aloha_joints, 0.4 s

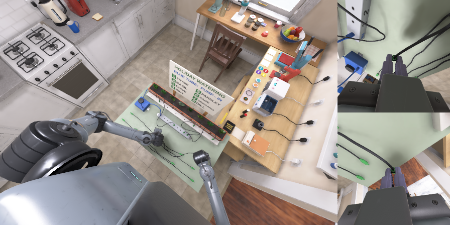R joints -3 29 -47 102 -7 -90 -9, 294 -206 1019, 9 -34 -94, 91 -36 22, 9. L joints 7 34 -76 96 13 -84 -8, 248 201 973, 19 38 -91, -91 -27 -30, 10. Torso joints 786. Base. Camera 202 31 1891, 25 19 -95, 60 -80 0
[0.117, 0.600, -1.321, 1.684, 0.223, -1.458, -0.135, 0.11, -0.058, 0.505, -0.816, 1.775, -0.131, -1.571, -0.164, 0.10, 0.786, 0.000, 0.000, 0.000]

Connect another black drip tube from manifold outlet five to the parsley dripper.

[0.031, 0.585, -1.181, 1.752, 0.270, -1.323, -0.060, 0.00, -0.165, 0.402, -0.554, 1.873, -0.129, -1.469, -0.233, 0.00, 0.786, 0.000, 0.000, 0.000]
